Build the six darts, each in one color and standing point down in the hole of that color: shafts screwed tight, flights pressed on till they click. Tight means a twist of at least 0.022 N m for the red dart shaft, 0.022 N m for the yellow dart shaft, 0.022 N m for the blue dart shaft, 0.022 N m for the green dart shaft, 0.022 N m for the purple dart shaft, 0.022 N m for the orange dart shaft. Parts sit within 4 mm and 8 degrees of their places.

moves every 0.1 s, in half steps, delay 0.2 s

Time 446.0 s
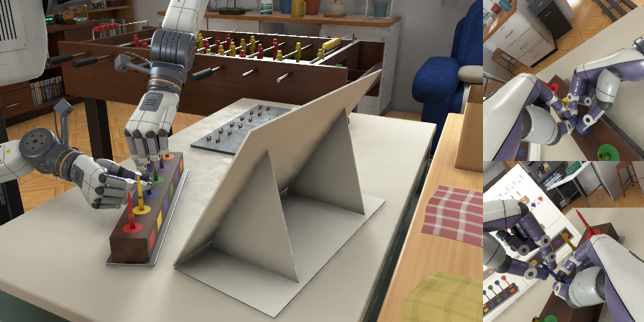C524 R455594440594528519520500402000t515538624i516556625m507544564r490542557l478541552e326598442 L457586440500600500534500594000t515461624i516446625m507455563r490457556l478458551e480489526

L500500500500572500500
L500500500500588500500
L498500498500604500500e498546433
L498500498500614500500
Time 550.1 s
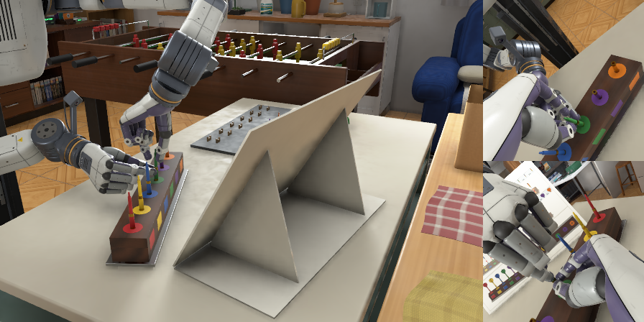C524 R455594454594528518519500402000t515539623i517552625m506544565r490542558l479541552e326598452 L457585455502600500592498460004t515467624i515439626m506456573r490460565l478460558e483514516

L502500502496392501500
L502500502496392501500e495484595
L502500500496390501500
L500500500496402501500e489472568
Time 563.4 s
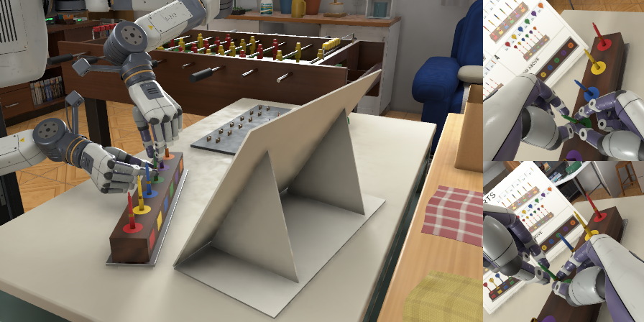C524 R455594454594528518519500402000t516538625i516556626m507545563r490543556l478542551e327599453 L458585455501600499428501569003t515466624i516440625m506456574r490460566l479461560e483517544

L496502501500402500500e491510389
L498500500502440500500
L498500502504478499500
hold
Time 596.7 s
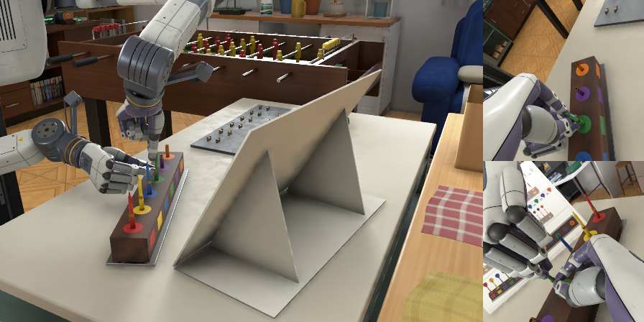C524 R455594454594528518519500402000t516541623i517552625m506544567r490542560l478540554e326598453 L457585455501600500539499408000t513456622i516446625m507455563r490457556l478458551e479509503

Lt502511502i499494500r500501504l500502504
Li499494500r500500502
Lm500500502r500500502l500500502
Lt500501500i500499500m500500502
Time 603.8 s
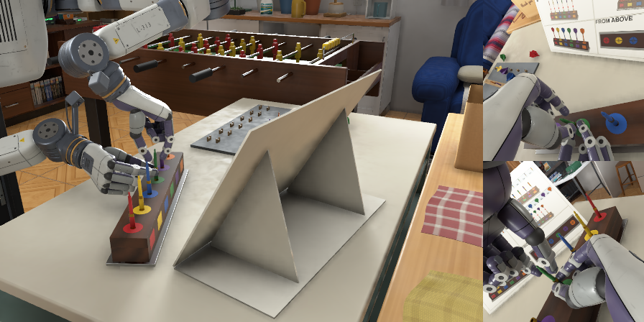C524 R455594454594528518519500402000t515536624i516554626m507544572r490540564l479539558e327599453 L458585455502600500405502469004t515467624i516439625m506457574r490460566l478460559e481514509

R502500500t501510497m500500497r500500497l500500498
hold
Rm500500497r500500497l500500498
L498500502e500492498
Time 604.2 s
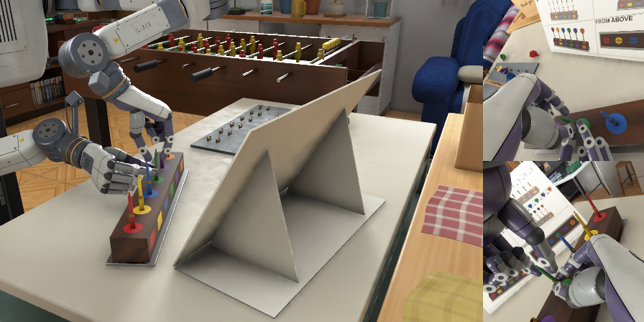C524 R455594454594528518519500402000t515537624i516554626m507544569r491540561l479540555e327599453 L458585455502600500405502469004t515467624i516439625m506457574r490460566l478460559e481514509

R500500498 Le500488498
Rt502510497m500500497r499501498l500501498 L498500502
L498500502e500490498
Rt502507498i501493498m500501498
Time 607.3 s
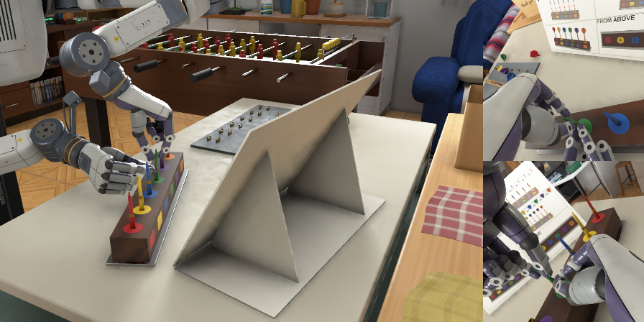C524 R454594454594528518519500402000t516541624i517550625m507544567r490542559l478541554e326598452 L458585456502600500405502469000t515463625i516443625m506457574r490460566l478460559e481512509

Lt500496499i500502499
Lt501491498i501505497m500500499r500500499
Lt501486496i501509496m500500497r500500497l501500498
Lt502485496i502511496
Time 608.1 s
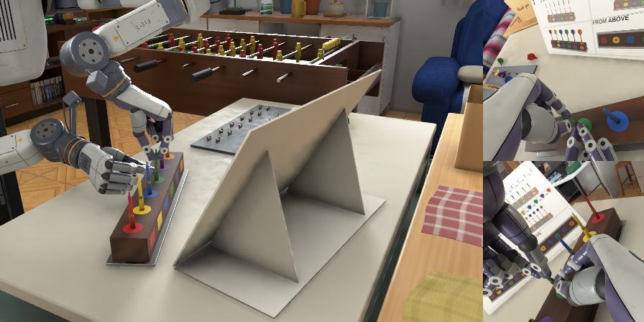C524 R454594454594528518519500402000t514541623i517549625m507544567r490542559l478541554e326598452 L458585456502600500402502478000t514461625i516445625m506456571r490460562l479460556e481512510

Ri501494498 L506500501502608500500e509464604
Rt502507498i501492497m500500499l500500499 L506500501500608500500t500487495m500500497r500499497l500499498
Rt502505499i501494498 L506500501500610500500e495492626
Rt502507498i501493497 L506502501500610500500t498487495m500500497r500499498l500499498
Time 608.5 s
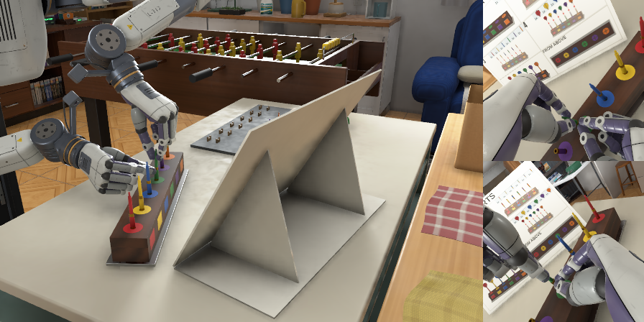C524 R454594454594528518519500402000t514541623i517549625m507544567r490542559l478541554e326598452 L458585456502600500409501541000t517461625i516446625m506456568r490460560l479460554e483505526

R504502501t502509498i501492497r500500499 L506502501500608500500
Rt502508498i501493497 L504502499500604500500t496488496m500500497r499499498l500499498e485442536
Ri501491497m500501499 L504500497500594502500
Ri501493498 L504500497500568502500e484416462
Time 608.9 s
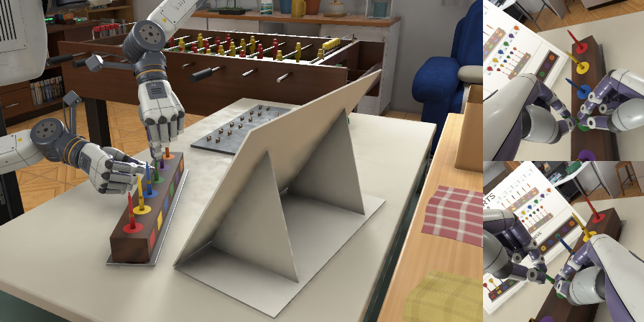C524 R454594454594528518519500402000t514542624i517549625m507544566r490542559l478541553e326598452 L459586456502600500472500596000t519460624i516445625m506456565r490459557l478459552e482502547

Rt502506498 L504500499500544500500t496490496m500499499r500498499e488448470
Rt502507498i501493498m500500501r500500501 L502500502500532500500t501491497i502511496e495480485
Rt503508498l501500501 L501500504500532500500t504493497e501498496
L500500502500532500500
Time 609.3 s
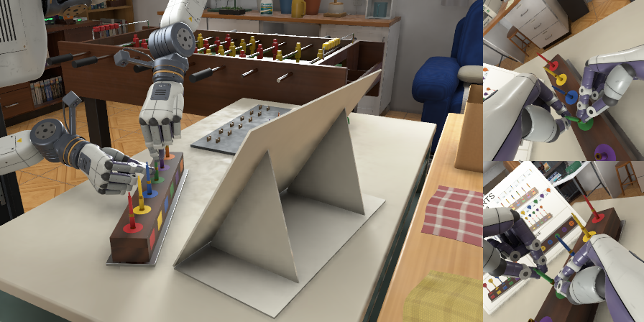C524 R454594454594528518519500402000t513541624i517547624m507545565r490542559l478541553e326598452 L459586455502600500514500599000t512455623i517447625m506456563r490458556l478458551e479487542

L500500500500532500500
Ri501493497 L500502500502544502500e516588538
Rm500499501 L500502502502562502500t504493498e516606529
L501500504502574502500i501510496e513598503
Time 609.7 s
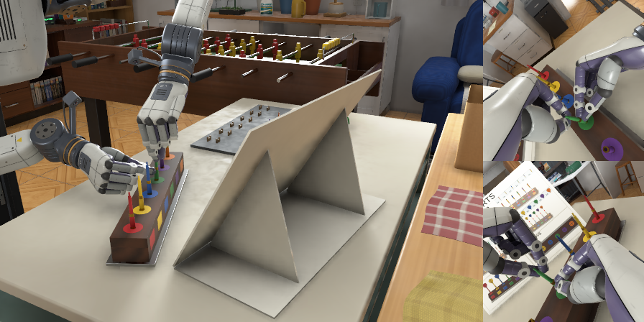C524 R454594454594528518519500402000t512541624i517549625m507544566r490542560l479541554e326598452 L459585455503600499539500592000t512455622i517446625m506455563r490457555l478458551e480490544

L500500502502590500500
L498502502502600500500
L498502500502608500500e508524412
L500502502504608499500
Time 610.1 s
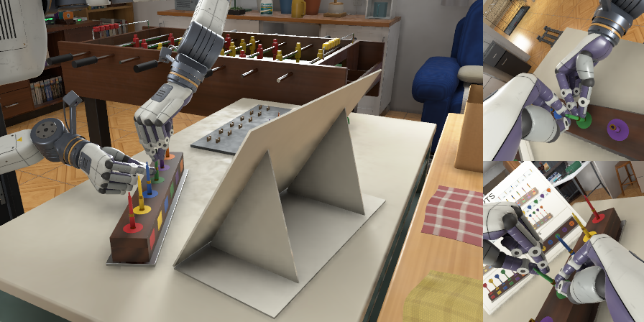C524 R454594454594528518519500402000t511541624i517549625m507544567r490542560l479541554e326597452 L459585455502600500576499565000t512454622i516445625m506455563r490457555l478458551e483509545

L500502502504610499500e499506396
L501502504504608499500
L501502506504610497500e488496404
L501502506505608497500e483484410
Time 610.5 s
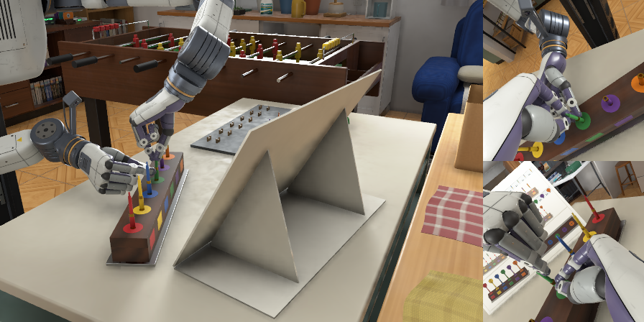C524 R454594454594528518519500402000t511541624i517549625m507544567r490542560l479541554e326597452 L459585454501600498599499485000t512454622i516445625m506455563r490457555l478458551e484513527

Re502506500 L505502505505610495500e481474416
L507502505503606495500
L509502504503574495500
L511500504504532497500e492486479
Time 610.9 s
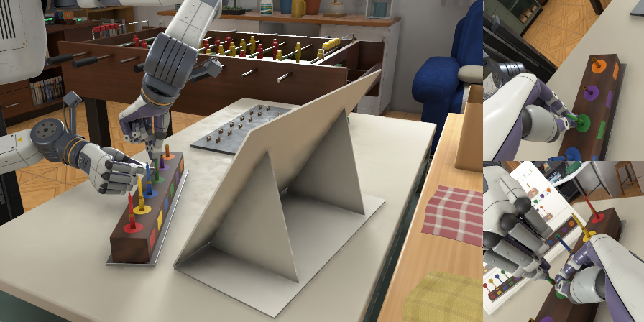C524 R454594454594528518519500402000t511541624i517549625m507544567r490542560l479541554e326597452 L457585454501600499560498420000t512454623i516445625m506455563r490457555l478458551e481510509

L511502502e496488493
Rm500501499r500500499l500500499 Le500498500
Rt504507498i501493498m500501498 L510502500499500496500
Rm500501499 Li502511496
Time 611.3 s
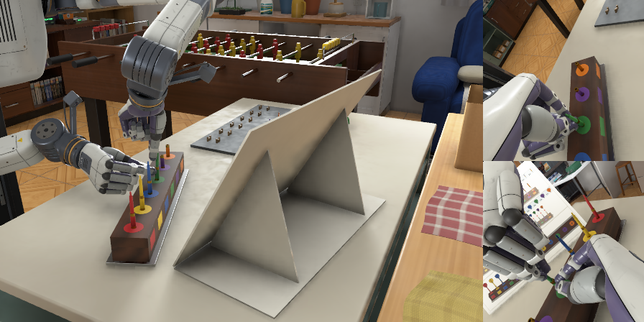C524 R454594454594528518519500402000t511541624i517549625m507544567r490542560l479541554e326599452 L457585455500600500540500408000t512454622i516446625m506455563r490457555l478458551e479509503

Rt505509498i502492497m500500499
Li502511496
Rt504504499i500497499m500499502r500500501l500500501 Lt504499499i501507497m500500502r500501502l500501501
Rt504496500i499507501m500499505r500498503l501498503 Lt503509501i500497499m500501504r500502507l501502505
Rt504490500i498516502m500499508r500497504l500498506 Lt503516502i499491500m500501509
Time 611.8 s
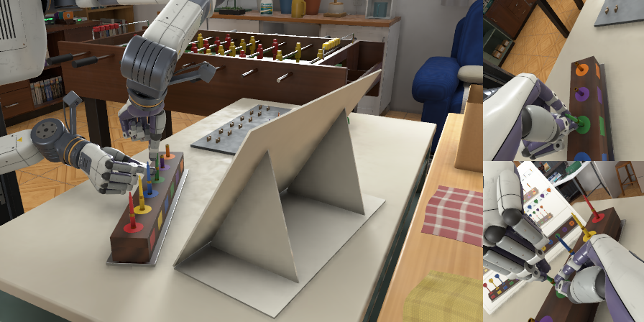C524 R454594454594528518519500402000t511541624i518549625m507544566r490542559l479541553e326597452 L457585455500600500540499408000t512454623i516445625m506455563r490457555l478458551e479509503

Rt504490500i498516501m500500506r500497504 Lt503517502i499490500m500501506r500502508l500501504
Rt502492500i497516500m500500504r500500502 Li499492500m500500503
Ri498507499r500500502 Lt500504500i499496500m500500502l500500502
Rt500499500i500500499 Li500499500m500500502
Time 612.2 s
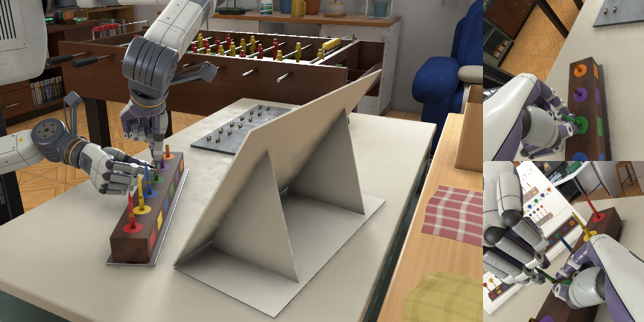C524 R455594454594528518519500402003t515534624i516559628m507543573r490539563l479539558e326597452 L458585455501600500540499408006t515467624i516438625m506456570r490459563l479460556e479509504

Rr500500502 Lr500500501
L500500500m500500502l500500501
Ri500499499r500501501 Lm500500502l500500501
hold
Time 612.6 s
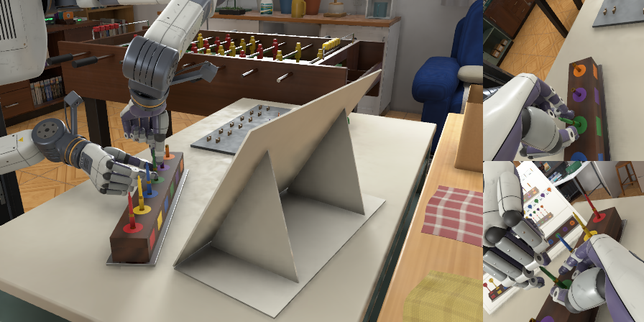C524 R455594454594528518519500402009t515530624i515564626m507543574r490539565l478539559e326597452 L458585455502600499540499408012t515472624i515434625m506456572r490460566l478460558e479509504

L500496500
R494498499 L500484500l501501501
R487496497 L500470500
R479494496 L500462500
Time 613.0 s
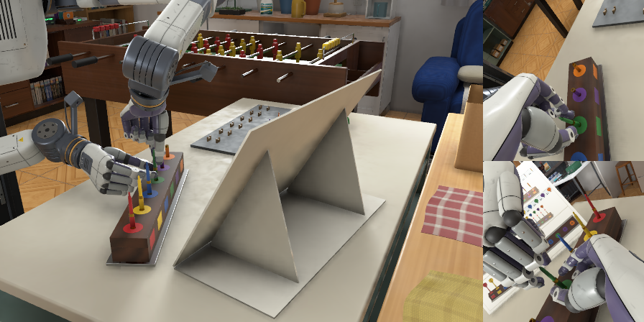C524 R455594454594528518519500402008t515530624i515563625m507543574r491540566l478539559e326597452 L458585455502600499540499408011t515472624i515435625m507456574r490460566l478460558e479509504

R474492495 L500464500
R476492495 L500478500
R483496495 L500492500
hold
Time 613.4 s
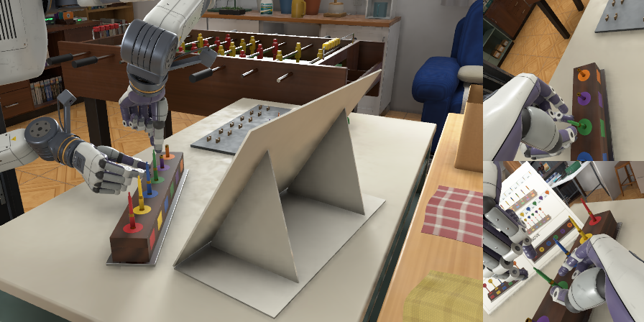C524 R451593453594528518519500402008t515530624i515563625m507543574r491540566l478539559e322597452 L458578455502600499540499408011t515472624i515435625m507456574r490460566l479461559e479506505

R498500500 L500500500
hold
hold
hold
hold
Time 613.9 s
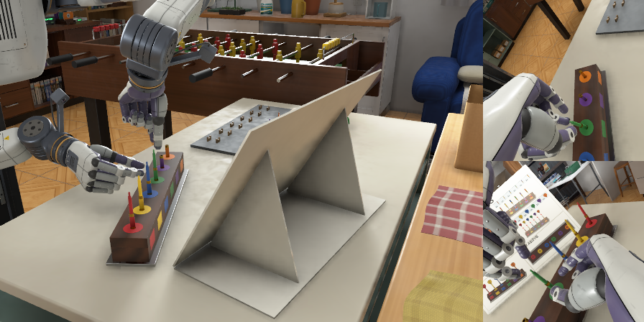C524 R449592453594528518519500402008t515530624i515563625m507543574r491540566l478539559e320597452 L458577455502600499540499408011t515472624i515435625m507456574r490460566l479461559e479505505

L498500500
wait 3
L500498500500496500500e497490496
L500498500500490500500e501496504
L500500500500482500500e501498506
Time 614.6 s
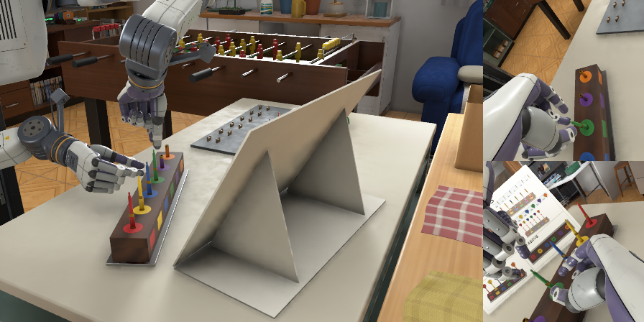C524 R449592453594528518519500402008t515530624i515563625m507543574r491540566l478539559e320597452 L458577455502600499540499408011t515472624i515435625m507456574r490460566l479461559e479505505

L500502500500474500500
L500502500500468500500
L500498500500464500500
L500500500500460500500
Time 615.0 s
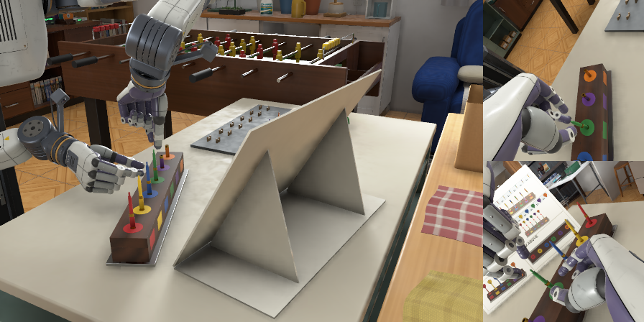C524 R449593453594528518519500402008t515530624i515563625m507543574r491540566l478539559e320598452 L458577455502600500551499414011t515472624i515435625m507456574r490460566l479461559e480504506

L500500500500460502500
L500500500498462502500
L500500500498462500500e506496529
L500500500500460500500
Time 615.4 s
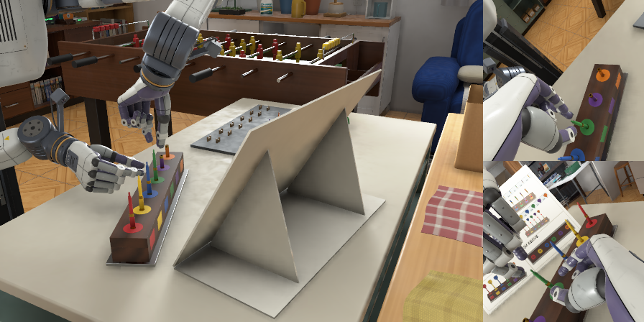C524 R449592453594528518519500402008t515530624i515563625m507543574r491540566l478539559e320598452 L458577455502600501572499431011t515472624i515435625m507456574r490460566l479461559e481506510

L500500500500460500500
L500500500500460500500
L500500500498462500500
L500500500498462500500e505498534
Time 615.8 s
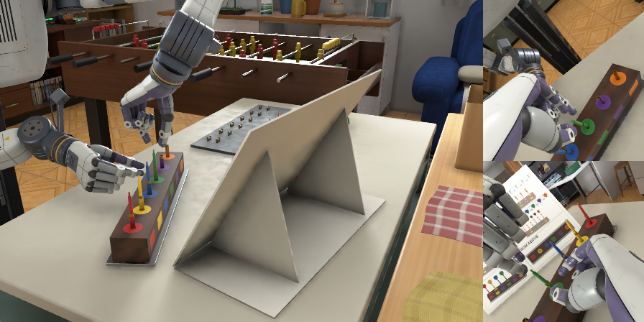C524 R449592453594528518519500402008t515530624i515563625m507543574r491540566l478539559e320598452 L458577455502600501589499454011t515472624i515435625m507456574r490460566l479461559e482506516

L498500500500462500500
L498500500500462502500
L500500500500460502500
L500500500498460500500e502496538
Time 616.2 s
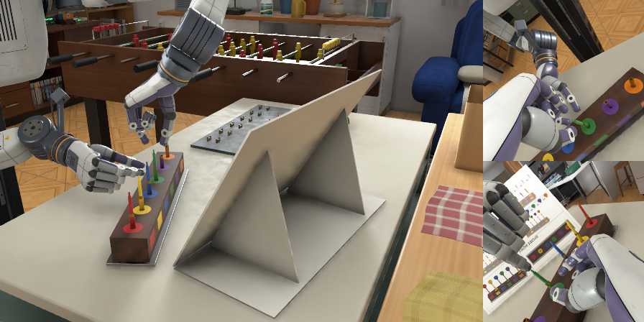C524 R449592453594528518519500402008t515530624i515563625m507543574r491540566l478539559e320598452 L458577455501600501598499480011t515472624i515435625m507456574r490460566l479461559e483506523

L500500500498462500500
L500500500500462500500
L500500500500462500500
L500500500498460500500e498492539
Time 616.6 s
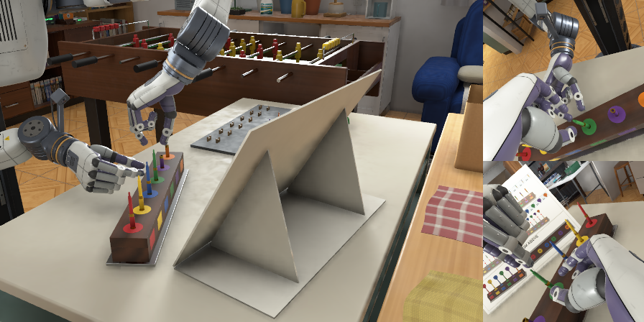C524 R449592453594528518519500402008t515530624i515563625m507543574r491540566l478539559e320598452 L458577455500600501600500508011t515472624i515435625m507456574r490460566l479461559e484506530

L500500502498460500500
L500498502500460500500
L498500500500462500500
L500500500500462500500
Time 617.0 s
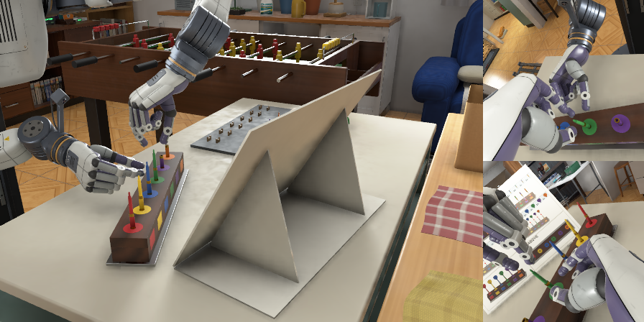C524 R449592453594528518519500402008t515530624i515563625m507543574r491540566l478539559e320598452 L458577455500600500593500536011t515472624i515435625m507456574r490460566l479461559e483505537

L500500500498462500500e495490527
L500500500498462500500
L498500500500462500500
L498500500500460500500
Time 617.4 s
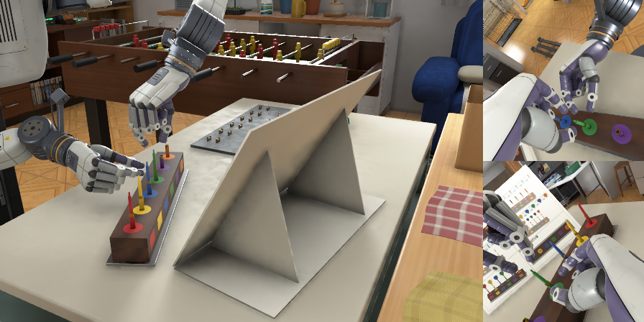C524 R449592453594528518519500402008t515530624i515563625m507543574r491540566l478539559e320598452 L458577455500600501580500560011t515472624i515435625m507456574r490460566l479461559e482504544

L500500500500462498500e493478518
L500500500498466498500
L498500500498470500500
L498500500500478500500e497496513
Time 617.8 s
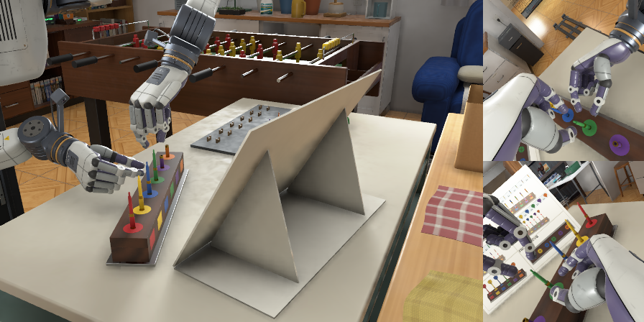C524 R449592453594528518519500402008t515530624i515563625m507543574r491540566l478539559e320598452 L457577455500600500560500580011t515472624i515435625m507456574r490460566l479461559e481501548

L500500500500486500500
R506500501 L502504500500492500500
R513500501 L502512500
R519504504 L500520500
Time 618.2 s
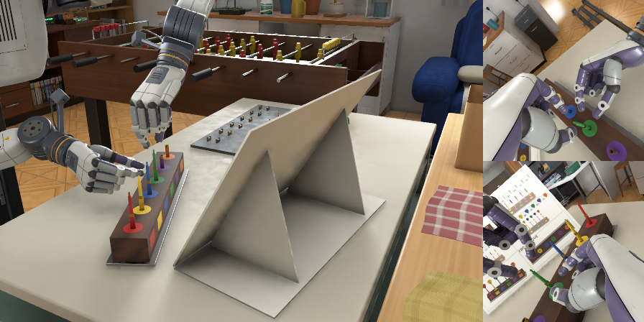C524 R449593453594528518519500402008t515530624i515563625m507543574r491540566l478539559e320598452 L457577455500600500546500589011t515472624i515435625m507456574r490460566l479461559e480499550

R524506505 L500524500
R523506503 L500524500
R521506504 L500522500
R515504503 L500518500
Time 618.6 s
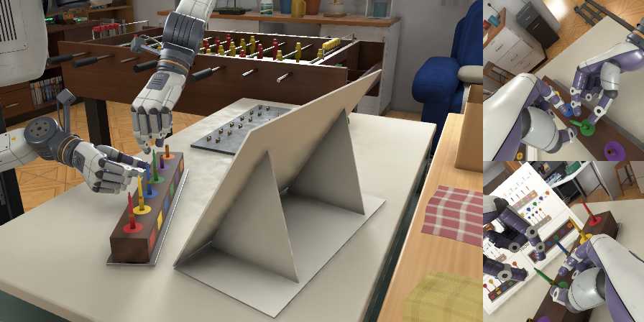C524 R452593454594528518519500402008t515530624i515563625m507543574r491540566l478539559e324598453 L457581455500600500544500590011t515472624i515435625m507456574r490460566l479461559e481500550

R511504502 L500512500e502516500
L500506500e501514506
hold
hold
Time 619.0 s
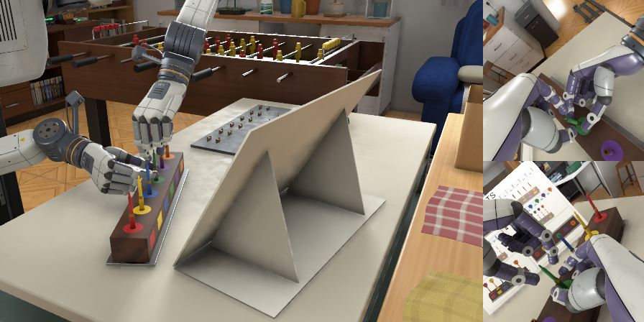C524 R456594454594528518519500402008t515530624i515563625m507543574r491540566l478539559e327598453 L457584455500600500544500590011t515472624i515435625m507456574r490460566l479461559e481502549

hold
hold
R498500500
hold
R498500500
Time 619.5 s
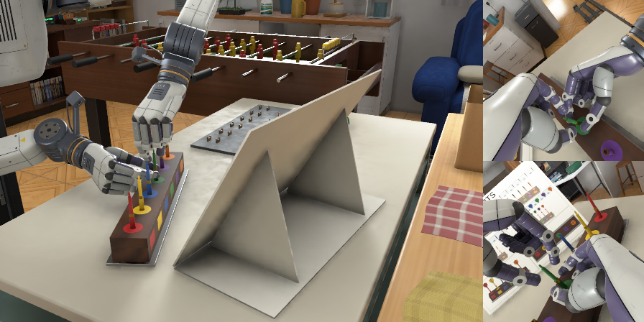C524 R456594454594528518519500402008t515530624i515563625m507543574r491540566l478539559e327598453 L457585455500600500544500590011t515472624i515435625m507456574r490460566l479461559e481503549

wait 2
Rt500505500i500496500
hold
Rt500505500
Rt500505500i501496500
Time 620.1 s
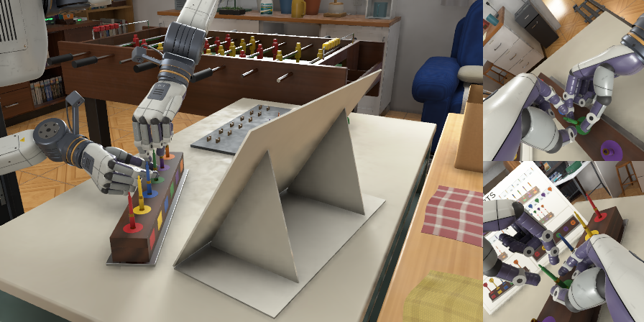C524 R456594454594528518519500402005t515532625i515562625m507543574r491540566l478539559e327598453 L457585455500600500544500590011t515472624i515435625m507456574r490460566l479461559e481503549

Rt500505500i501496500
Rt500505500
Rt500500499i500496500
R500500500t500505498i500497499
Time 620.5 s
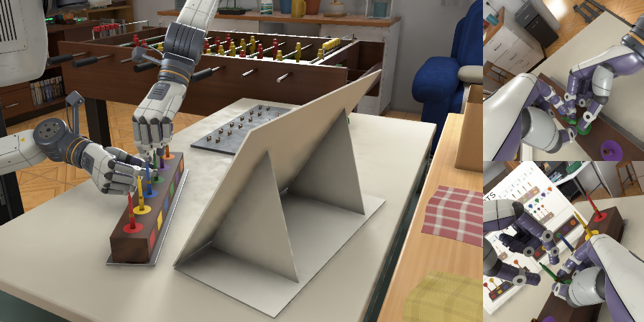C524 R456594454594528518519500402000t515537625i516557625m507543574r491540566l478539559e327598453 L457585455500600500544500590011t515472624i515435625m507456574r490460566l479461559e481503549

Rt500509497i501493497m500500497r500501498l501501498
Rt501512496i502491496r500500497
Rm500500497l501501497
Rm500500497r499500497
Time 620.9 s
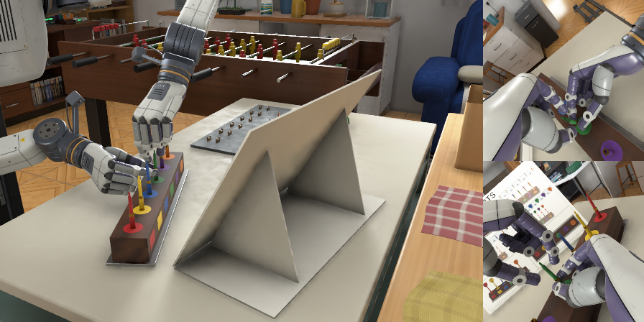C524 R456594454594528518519500402000t515537624i516556625m507543574r490540565l479539559e327598453 L457585455500600500544500590011t515472624i515435625m507456574r490460566l479461559e481503549

Rm500500497r500500497l500500498
Rm500500497l500500498
Rm500500497r500500497l500500498
hold
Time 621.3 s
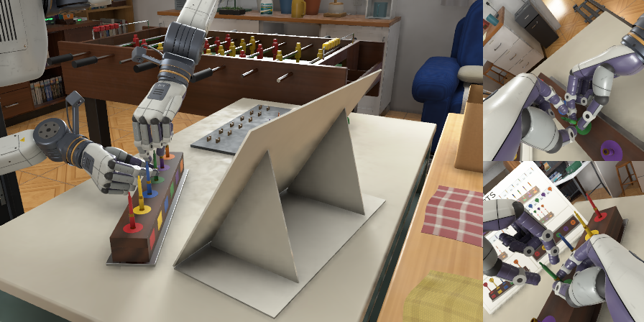C524 R456594455594528518519500402000t515538624i517556625m507543569r490540561l479540555e327598454 L457585455500600500544500590011t515472624i515435625m507456574r490460566l479461559e481503549

Rm500500497r500501497l500501498
hold
R500500500i501491497m500500497r500501498l500501498
L500500498
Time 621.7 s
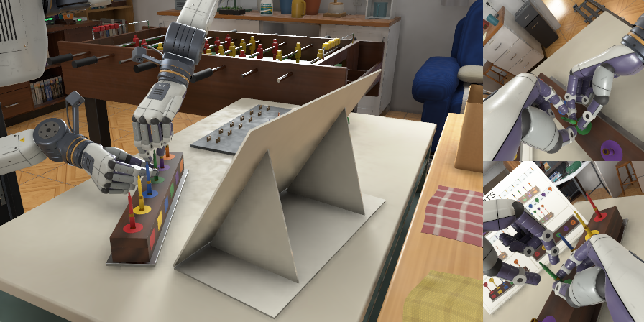C524 R456594455594528518519500402000t515538624i517556625m507544566r490541558l479540553e327598454 L457585455500600500544500590011t515472624i515435625m507456574r490460566l479461559e481503549

hold
Rt501509497m500501499r499501499l500501499
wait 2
L502500498
hold
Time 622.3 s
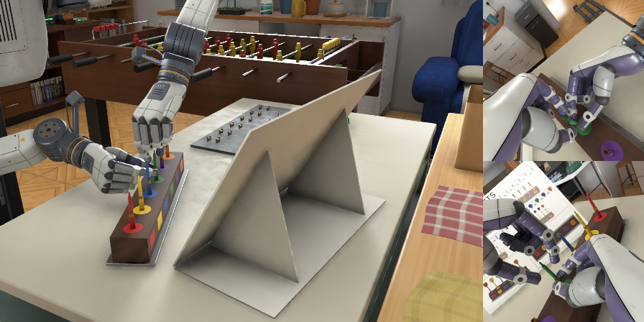C524 R456594455594528518519500402000t515538624i516556625m507544563r490542556l478542551e327598454 L457585455500600500544500590011t515472624i515435625m507456574r490460566l479461559e481503549

L502500498
hold
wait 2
R500500502 L500500502
L498500502
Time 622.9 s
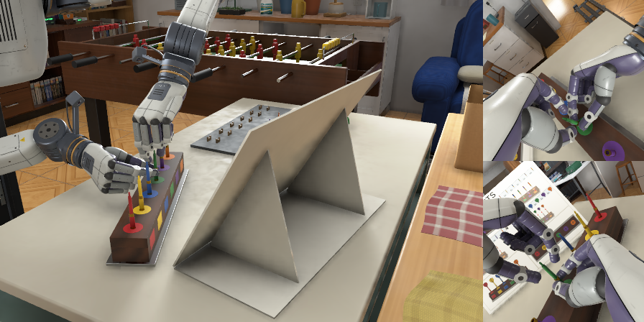C524 R456594455594528518519500402000t516538624i516556625m507545563r490542556l478542551e327598454 L458585454500600500544500590011t515472624i515435625m507456574r490460566l479461559e482503549

R498500502 L498500502
hold
hold
hold
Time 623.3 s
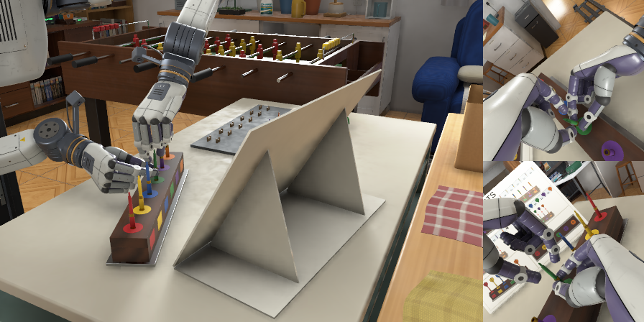C524 R455594455594528518519500402000t515538624i516556625m507545563r490542556l478542551e327598454 L457585455500600500544500590011t515472624i515435625m507456574r490460566l479461559e481503549

Rt501510497i501490496r500501499 Lt500496500i500503500
Rt501511497i501489496
Lt500496500i500504500
Lt500496500i500504500
Lt500496500i500504500
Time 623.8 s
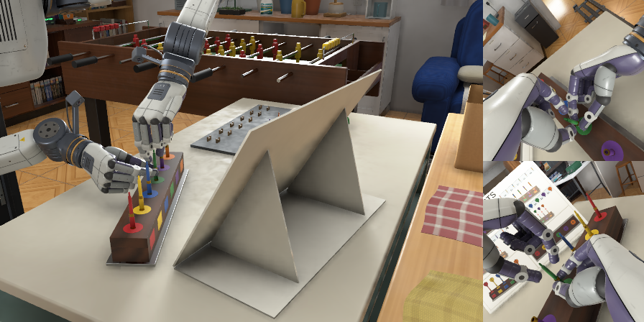C524 R455594455594528518519500402000t515538624i516556625m507545563r490542556l478542551e327598454 L457585455500600500544500590008t515469624i516436625m507456574r490460566l479461559e481503549

Li500504500
Lt500496500i501504500
Lt500496500i501504500
Lt500496500i501504500
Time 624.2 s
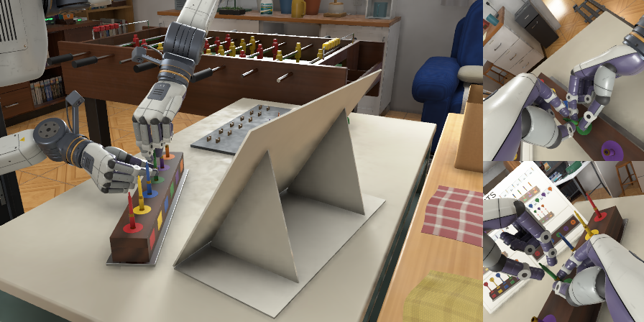C524 R455594455594528518519500402000t515539624i516556625m507545563r490543556l478542551e327598454 L457585455500600500544500590001t515465624i516441625m507456574r490460566l479461559e481503549

Lt500501500i500504500
Lt500499500i500501500
Lt500494498i500504498m500500499r500500499
Lt501488497i501507497m500500497r500500497l500500498
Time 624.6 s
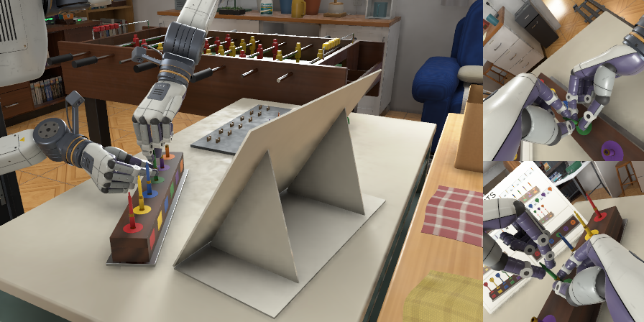C524 R455594455594528518519500402000t515539624i516556625m507545563r490543556l478542551e327598454 L457585455500600500544500590000t515463625i516444626m507456574r490460566l479461559e481503549

Lt501487495i502510496
Lt501488496m500500497r500500497l501500497
Li502511496m500500497r500500497
Lm500500497r500500497l501499497
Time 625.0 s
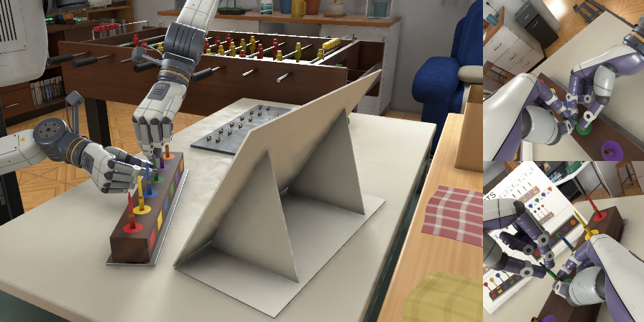C524 R455594455594528518519500402000t515539624i516556625m507545563r490543556l478542551e327598454 L457585455500600500544500590000t515461624i516445625m507456572r490460564l479461558e481503549

Lm500500497r500500497
L500500500500518500500m500500497r500500497l500500498e502520502
L500500500500548500500m500500497r500500497l500500498
L500500500500572500500
